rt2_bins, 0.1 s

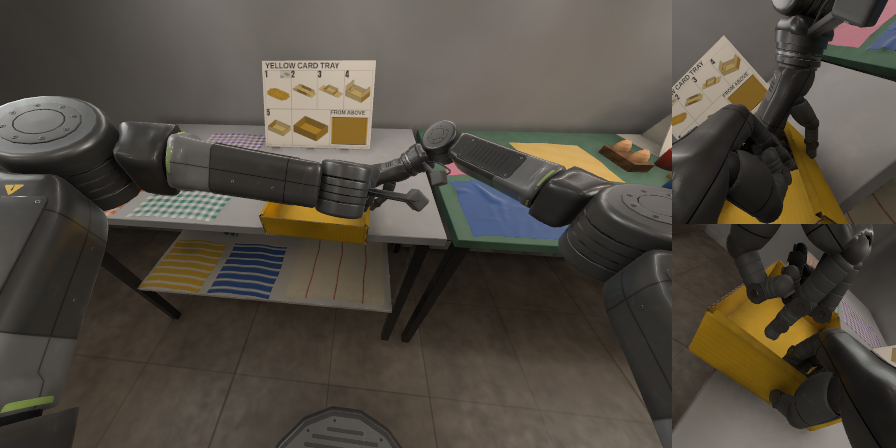R 623 -24 875, 0 20 -98, -1 98 20, 3, tips 17 39 123, 25 57 125, 5 57 123, -12 57 120, -28 59 109. L 568 -13 932, 32 -5 -95, -93 17 -33, 0, tips 21 -44 80, 17 -48 125, 6 -44 75, -10 -40 66, -22 -38 60. Base. Head 6 36. Camera 163 9 1266, 70 9 -71, 10 -99 -2

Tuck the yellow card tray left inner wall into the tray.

0 128 128 128 128 128 128 254 128 128 128 128 128 128 128 128 128 128 128 128 128 128 128 128 128 128 128 128 128 255 128 128 128 128 128 128 128 128 128 128 128 128 128 128 128 128 128 128 128 128
